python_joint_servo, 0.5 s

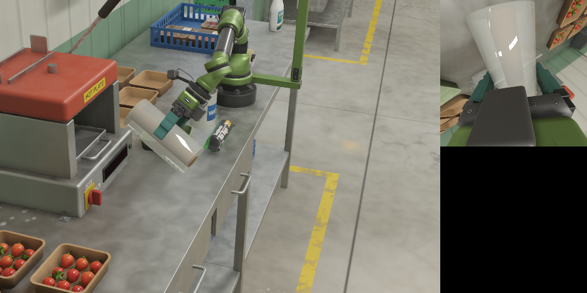R joints -12 55 -5 48 -55 69 -82, 665 -13 169, 44 -50 -75, 88 7 47, 89. Camera 2090 504 938, -86 -22 -47, -27 96 4
arm.servo_j([-0.204, 0.955, -0.092, 0.835, -0.958, 1.205, -1.432])
arm.gripper.move(0.089)

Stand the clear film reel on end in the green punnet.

arm.servo_j([-0.371, 0.886, -0.293, 1.047, -1.152, 1.465, -1.436])
arm.gripper.move(0.079)
